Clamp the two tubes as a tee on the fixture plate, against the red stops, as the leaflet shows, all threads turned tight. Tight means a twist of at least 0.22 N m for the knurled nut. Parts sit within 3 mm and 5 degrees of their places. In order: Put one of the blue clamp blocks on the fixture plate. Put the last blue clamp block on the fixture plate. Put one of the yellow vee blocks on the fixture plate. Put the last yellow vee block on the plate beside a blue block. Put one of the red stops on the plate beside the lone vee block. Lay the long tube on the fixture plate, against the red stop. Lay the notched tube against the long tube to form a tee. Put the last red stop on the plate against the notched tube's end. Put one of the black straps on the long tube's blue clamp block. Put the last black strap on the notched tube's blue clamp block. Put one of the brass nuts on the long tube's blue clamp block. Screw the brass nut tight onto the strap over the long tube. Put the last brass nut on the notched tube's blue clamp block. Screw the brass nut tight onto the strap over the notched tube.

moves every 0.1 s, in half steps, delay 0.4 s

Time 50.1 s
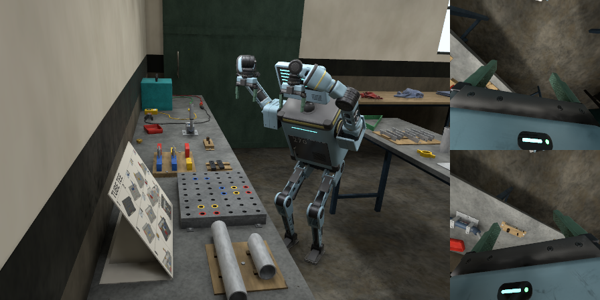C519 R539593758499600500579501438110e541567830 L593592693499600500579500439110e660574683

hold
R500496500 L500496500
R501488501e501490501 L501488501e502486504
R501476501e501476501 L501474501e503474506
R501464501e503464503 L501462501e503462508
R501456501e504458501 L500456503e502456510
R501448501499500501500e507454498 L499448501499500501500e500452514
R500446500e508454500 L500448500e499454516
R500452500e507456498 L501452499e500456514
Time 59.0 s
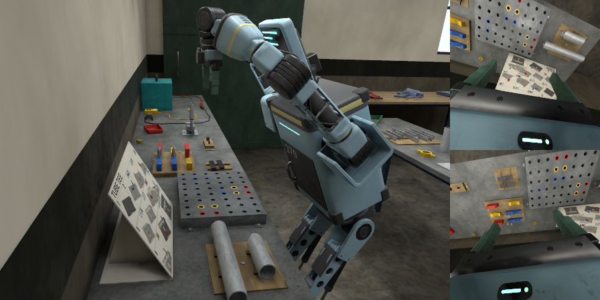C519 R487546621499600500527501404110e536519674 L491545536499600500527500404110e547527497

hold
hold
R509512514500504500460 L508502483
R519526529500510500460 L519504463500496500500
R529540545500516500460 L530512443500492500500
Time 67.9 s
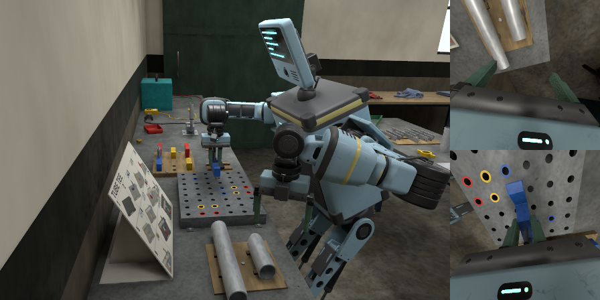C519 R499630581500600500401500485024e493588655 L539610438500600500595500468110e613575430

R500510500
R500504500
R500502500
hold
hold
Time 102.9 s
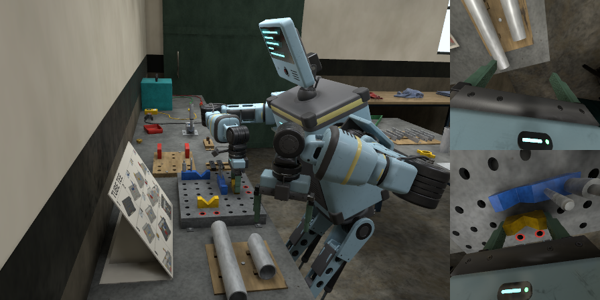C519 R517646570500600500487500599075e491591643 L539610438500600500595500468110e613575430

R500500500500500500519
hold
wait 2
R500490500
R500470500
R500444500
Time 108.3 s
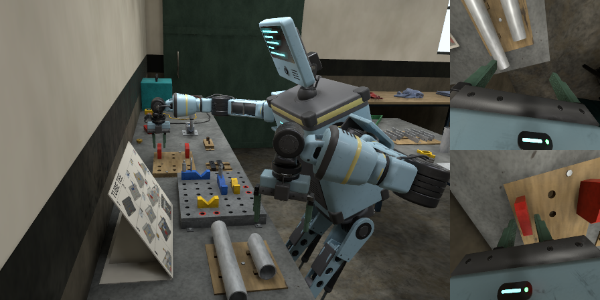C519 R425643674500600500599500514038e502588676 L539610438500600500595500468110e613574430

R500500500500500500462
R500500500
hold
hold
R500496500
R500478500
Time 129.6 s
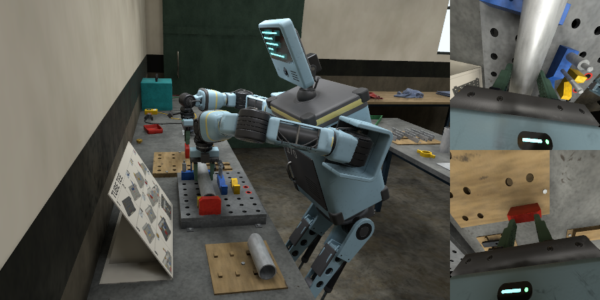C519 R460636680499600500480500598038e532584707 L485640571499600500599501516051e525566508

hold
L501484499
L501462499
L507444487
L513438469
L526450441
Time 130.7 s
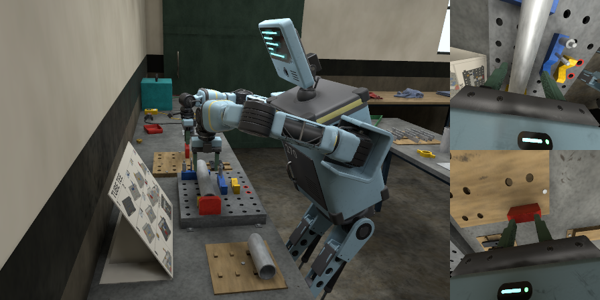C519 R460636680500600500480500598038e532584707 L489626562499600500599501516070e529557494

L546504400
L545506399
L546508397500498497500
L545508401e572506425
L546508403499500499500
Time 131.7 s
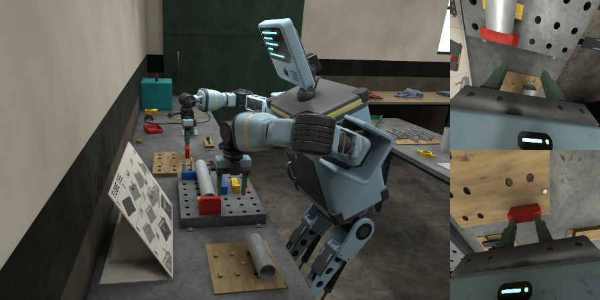C519 R460636680499600500480500598038e532584707 L513627507499600500599501516070e563557447

L542522404
L541526409
L536528419
L530530434
L520530456
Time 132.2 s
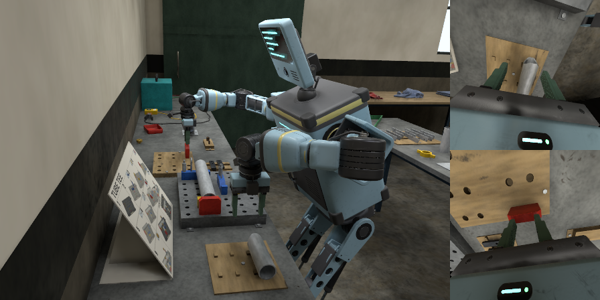C519 R460636680499600500480500598038e532584707 L524631483499600500599501516070e583564435

L511530474
L504524490
L500514497
L500508500
hold
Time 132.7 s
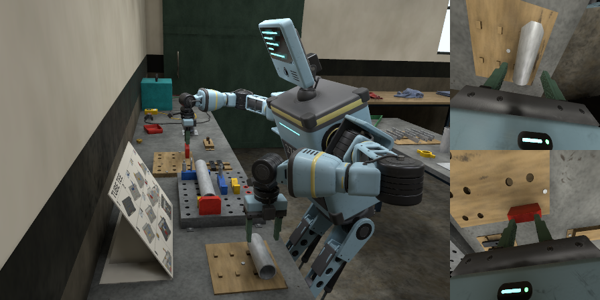C519 R460636680499600500480500598038e532584707 L533639463500600500599500516070e602575430

hold
hold
L499514501501500499500
L497530500
L497542500
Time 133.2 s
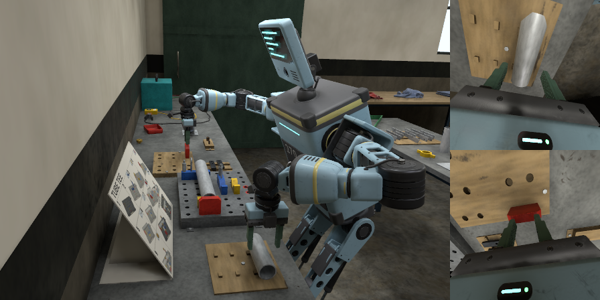C519 R460636680499600500480500598038e532584707 L534642462500600499599500516070e602575430

L499544501501500501500
L500538500
L500528500
L500514500
hold
hold
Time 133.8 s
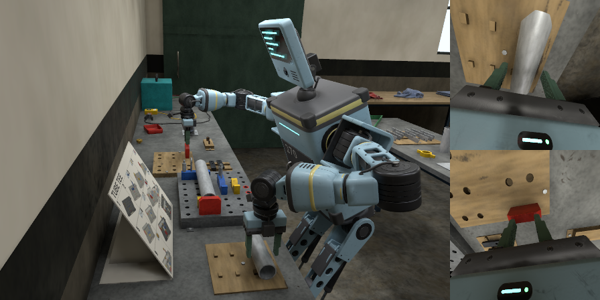C519 R460636680500600500480500598038e532584707 L533650463500600500599499516070e600577430

R500500500500500500540 L500500500500500500460
R500500500500500500540 L500500500500500500460
R500500500500500500540 L500500500500500500460
R500500500500500500540 L500500500500500500460
L500500500500500500490
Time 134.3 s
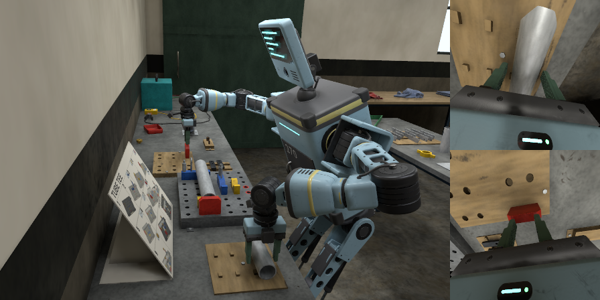C519 R460636680499600500480500598040e532584707 L533654463500600500599500516070e599578430

L500500500500500500490
R500502500 L500498500500500500490
R500514500500506500500 L500482503
R500528497501510499500 L499464507
R499538499501508499500 L496448524500492500500
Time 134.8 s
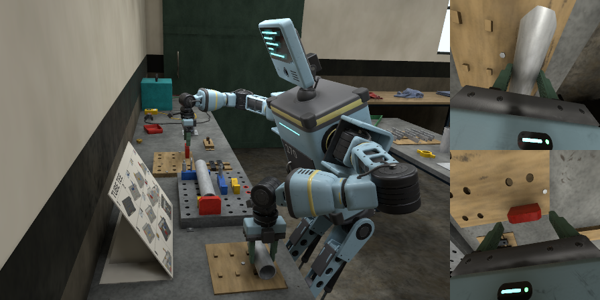C519 R460636680499600500480500598095e532584707 L533654463500600500599500516050e599578430

R500540500500504500500 L494440544500484500500
R501536501 L490442568500472497500
R500526500 L488446585500460497500
R500514500 L486454595501454499500
R500504500 L485460599501454499500e424458524
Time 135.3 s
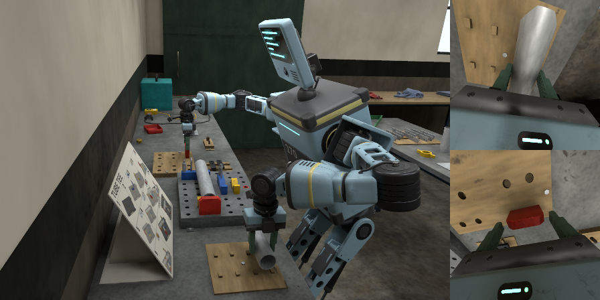C519 R459643680500600500486500599095e531586706 L533644468500600500598500522050e598576430

L487466601501454499500e417452534
L487470601500452500500e417454540
L487474601501452499500e416464547
L485474602501452499500e416460556
L485478602503454500500e421462562
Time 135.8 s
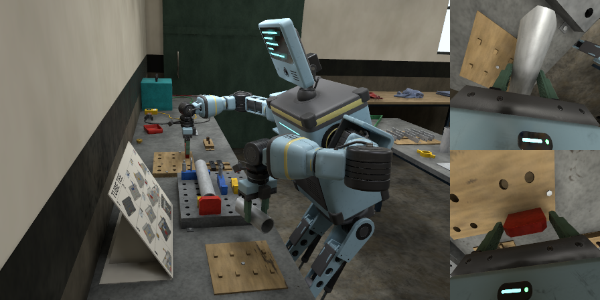C519 R459647680500600500486500599095e531586706 L529633490501600501584499554050e584568434

L484478604501454501500e424464568
L485482602500454500500e427468574
L484484604500452500500e431468581
L484486604501452501500e440468586
L484488606503452500500e445470592
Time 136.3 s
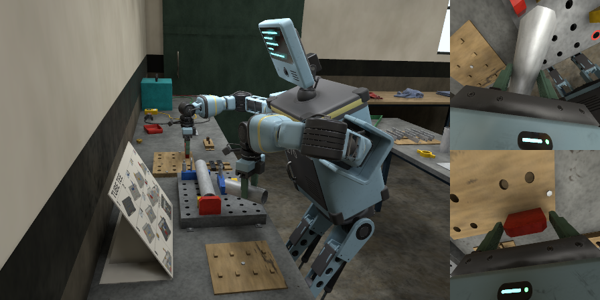C519 R459647680500600500486500599095e531586706 L525626518501600502553498585050e561556448

L485492605503454500500
L484496604501456501500
L485504599500462500500
L485512594500470500500
L490532565501484501500
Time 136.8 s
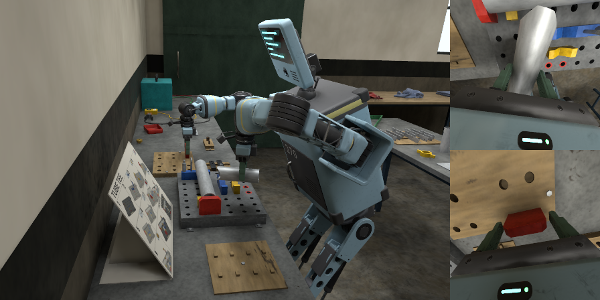C519 R459647680500600500486500599095e531586706 L521623549500600503508497600050e541547476

L495548534501494501500
L499548510
L499538501
L500524500
L500512500
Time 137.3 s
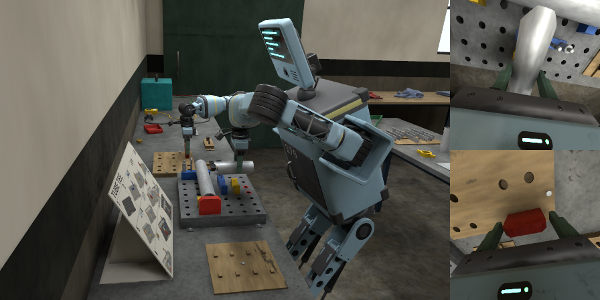C519 R459647680500600500486500599095e531586706 L518629570499600503485497599050e532548497

L501506499
hold
hold
hold
L499500501
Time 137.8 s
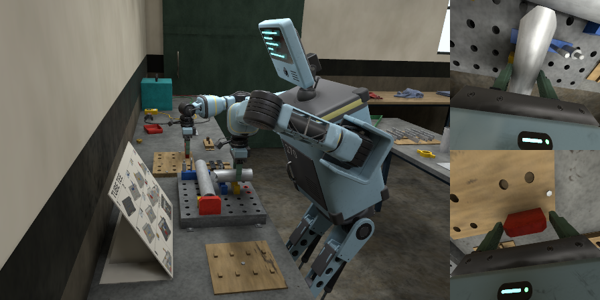C519 R459647680500600500486500599095e531586706 L518635570499600503485496599050e531552498

L497504500
L496506499500498500500
L493506499
L494506500
L494508500500500503500e500496508
L496508499
L499506499
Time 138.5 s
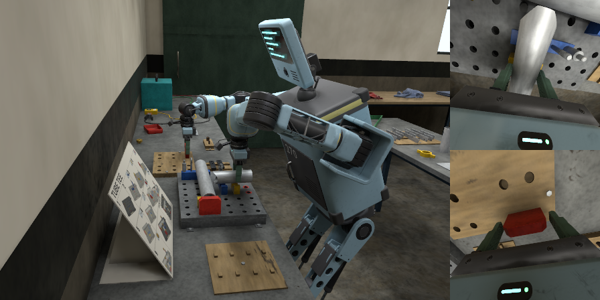C519 R459647680500600500486500599095e531586706 L517636570499600504484496599050e530552498

L501508501
L501508501
L500508500
L500498500
hold
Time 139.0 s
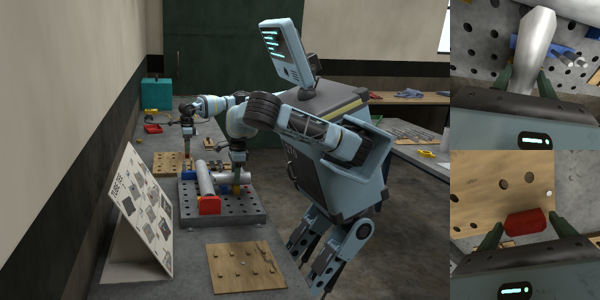C519 R459647680500600500486500599095e531586706 L516639570498600504484496599050e530553499

hold
L500500500
hold
hold
L496498499
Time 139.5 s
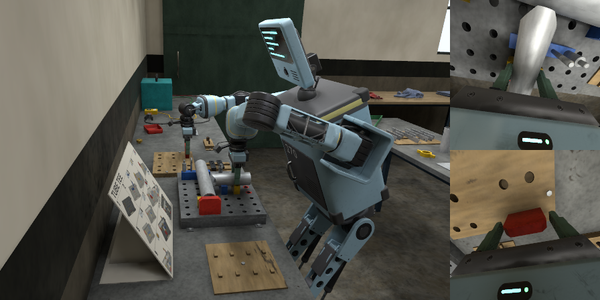C519 R459647680500600500486500599095e531586706 L516639570498600504484496599050e530553499

L491498497
L486498497
L486500497
L486500497
L490498499
L493498499
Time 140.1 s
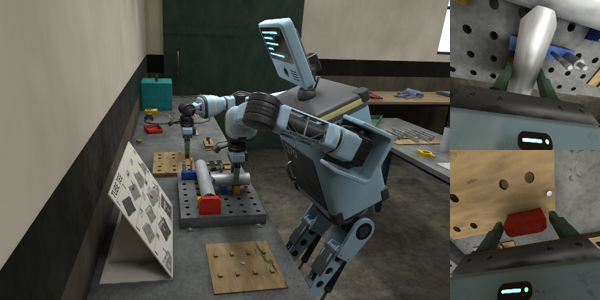C519 R459647680500600500486500599095e531586706 L515639569498600504484496599050e530553499

L496498499
hold
hold
hold
hold
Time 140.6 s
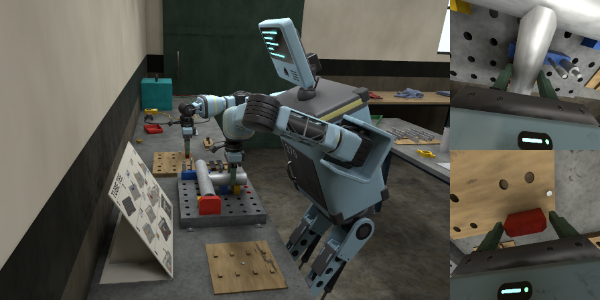C519 R459647680500600500486500599095e531586706 L512639569498600504484496599050e530554498

L497500500
hold
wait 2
R500500500500500500460 L499500499500500500519
R500500500500500500460
R500500500500500500460
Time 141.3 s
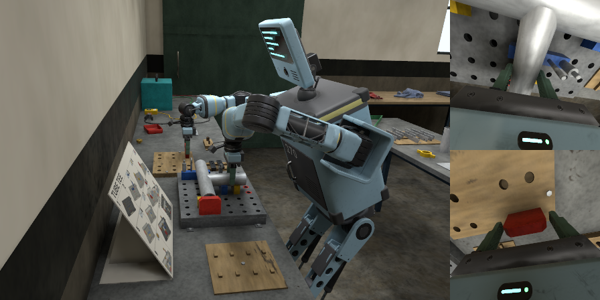C519 R459647680500600500486500599095e531586706 L512639569498600504484496599050e529554498

R500500500500500500460 L500500500
R500500500500500500490
R500500500500500500490
R500488500500500500490 L500488500
R500464500 L500470500
R510442484 L501448493
R529434458 L507434479
